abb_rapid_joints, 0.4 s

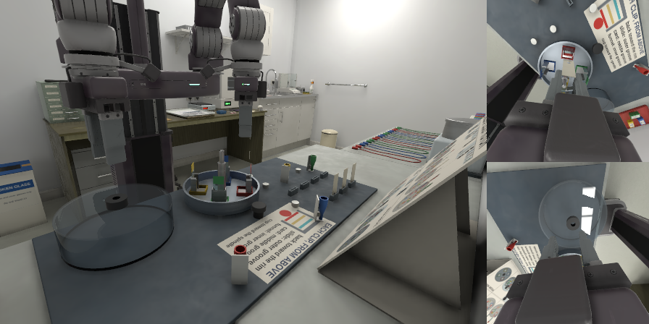R joints 14 16 40 101 -1 23 70, 383 -272 1002, 0 0 -100, -99 -11 0, 43. L joints -25 30 27 92 -1 32 69, 428 20 1009, 1 1 -100, 68 -73 0, 25. Torso joints 825. Base. Camera 815 -388 1129, -65 68 -34, 72 70 3
T_ROB_R: MoveAbsJ [14.1,16.3,39.5,101.2,-0.6,22.9,70.0], vmax, fine, tool0;
T_ROB_R: g_MoveTo 43.3;
T_ROB_L: MoveAbsJ [-25.0,29.9,26.7,91.5,-1.3,31.6,69.1], vmax, fine, tool0;
T_ROB_L: g_MoveTo 24.5;
Set_torso [825.2];
Set_base [0.0,0.0,0.0];

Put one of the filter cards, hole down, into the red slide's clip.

T_ROB_R: MoveAbsJ [14.2,16.2,39.6,101.4,-0.6,22.8,69.9], vmax, fine, tool0;
T_ROB_L: MoveAbsJ [-25.4,34.8,29.1,89.7,-0.6,26.2,69.7], vmax, fine, tool0;
T_ROB_L: g_MoveTo 23.0;
Set_base [-0.1,0.2,0.0];
